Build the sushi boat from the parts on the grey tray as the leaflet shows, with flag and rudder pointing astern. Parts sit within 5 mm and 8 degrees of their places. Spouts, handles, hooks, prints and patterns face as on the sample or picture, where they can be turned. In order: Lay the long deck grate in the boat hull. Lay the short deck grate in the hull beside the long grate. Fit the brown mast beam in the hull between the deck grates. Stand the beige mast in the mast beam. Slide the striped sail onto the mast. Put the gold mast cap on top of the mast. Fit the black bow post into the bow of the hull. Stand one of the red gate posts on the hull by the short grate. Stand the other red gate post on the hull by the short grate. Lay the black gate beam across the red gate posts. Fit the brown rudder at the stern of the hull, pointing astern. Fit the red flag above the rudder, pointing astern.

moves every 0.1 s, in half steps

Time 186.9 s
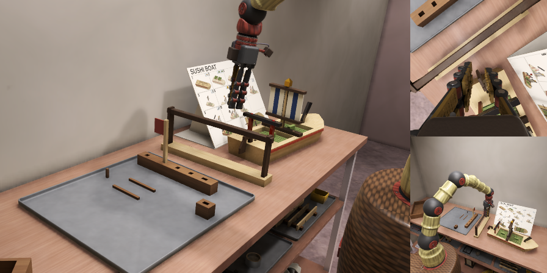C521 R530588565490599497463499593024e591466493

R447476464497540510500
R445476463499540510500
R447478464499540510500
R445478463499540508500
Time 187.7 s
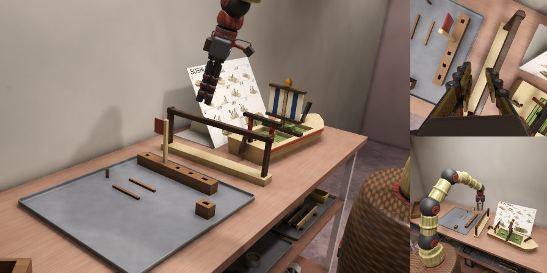C521 R507581551479598505519499598027e587462482

R445488463501540508500
R445490463503542509500
R441490463503542509500
R439494460503540509500
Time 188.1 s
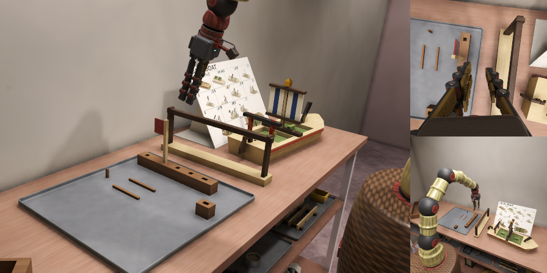C521 R494580543476596514549500587027e584461477

R436502458503532507500
R434512458503526505500
R447522466502516502500
R463528476
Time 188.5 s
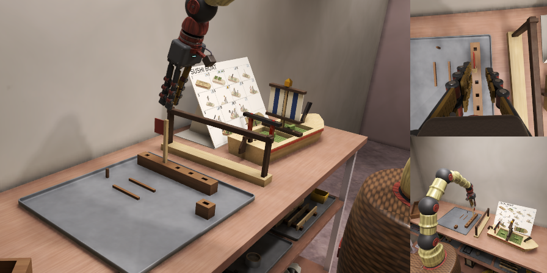C521 R482583535477595519562499578027e576464473

R484526487
R497518495
R502508500
R504500501500500502500
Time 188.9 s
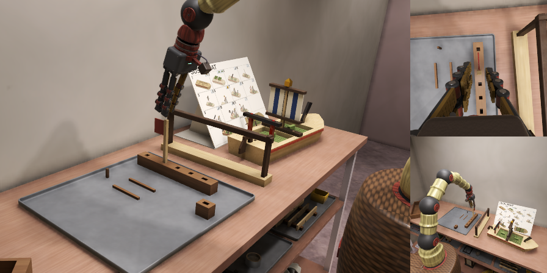C521 R480587534477595519562499578027e574466474

hold
hold
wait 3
R504496503
hold
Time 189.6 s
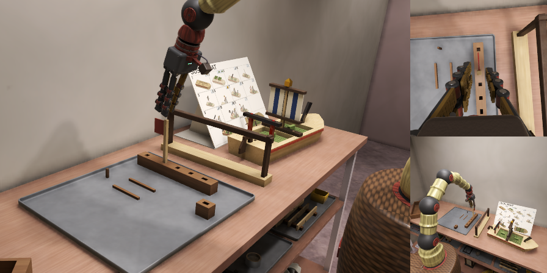C521 R480587534476595519562500578027e574466474

hold
R504498501
hold
hold
R502512498
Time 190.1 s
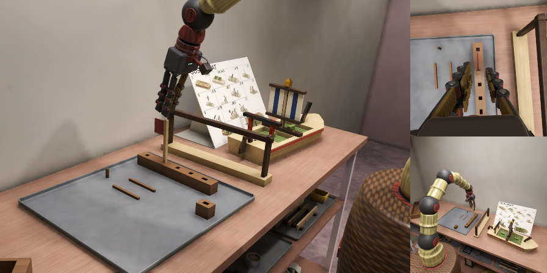C521 R480587535476595519562500578027e574466474

R502530498
R504548499
R502550500
R504546501
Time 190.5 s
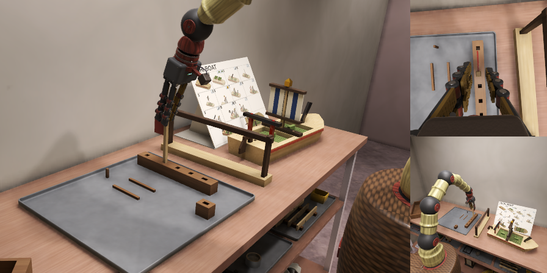C521 R480595534476595519562500578027e571469476

R504534499
R504522499
R502516498
R502508500
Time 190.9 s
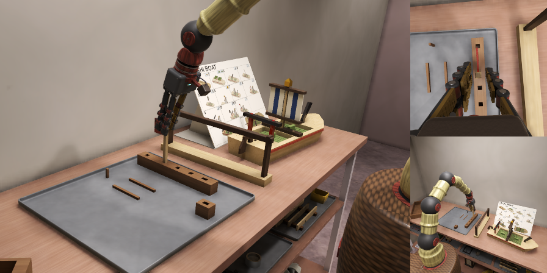C521 R481602534476595519562500578027e569472477

hold
hold
R504496501500500500473
hold
R502496500
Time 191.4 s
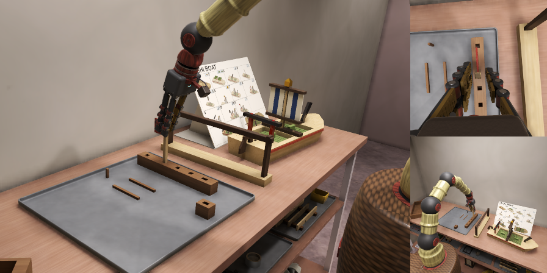C521 R481602534476595519562500578027e569472477

hold
hold
hold
hold
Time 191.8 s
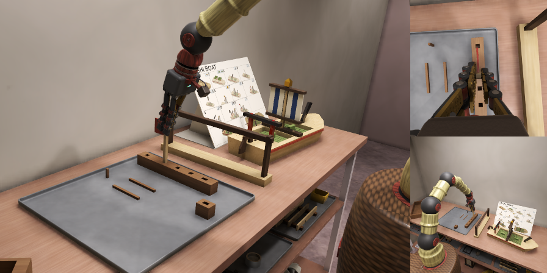C521 R481602534476595519562500578010e569472477

hold
hold
hold
hold
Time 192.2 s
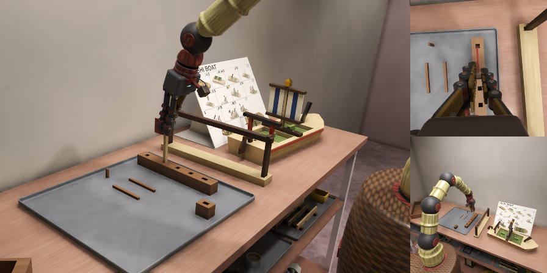C521 R481602534476595519562500578009e569472477

hold
hold
hold
R502480498
R502464498
